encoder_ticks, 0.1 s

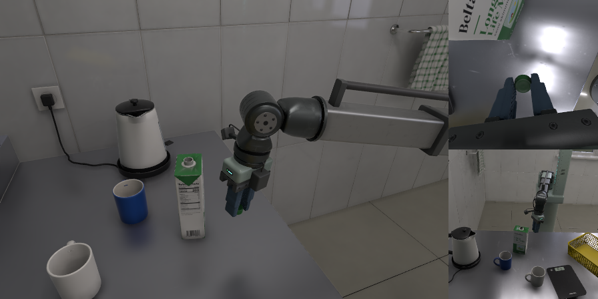R joints -80 99 177 222 -3 -90 -123, 218 908 130, 8 15 -99, 39 -91 -11, 26. Camera -221 1073 539, 83 -26 -50, -30 -95 -1
1136,3177,177,222,2017,1026,649,26

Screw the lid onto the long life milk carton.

1137,3193,170,215,2012,1071,556,1
